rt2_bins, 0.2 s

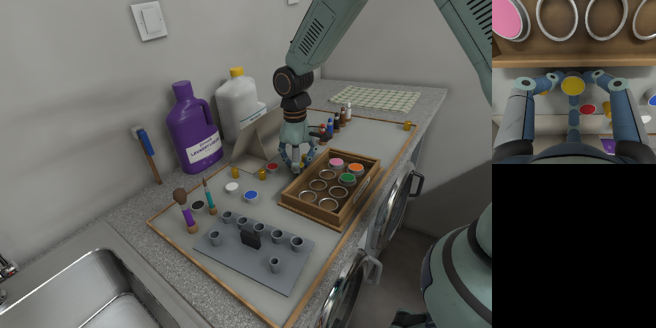R 438 -60 39, -1 0 -100, 52 86 0, 33, tips 0 -25 146, 20 11 147, -22 12 146. Base. Camera 96 469 475, 61 -58 -55, -75 -65 -15

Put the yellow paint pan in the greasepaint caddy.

0 124 128 145 128 128 108 223 128 128 128 128 128 128 128 128 128 128 128 128
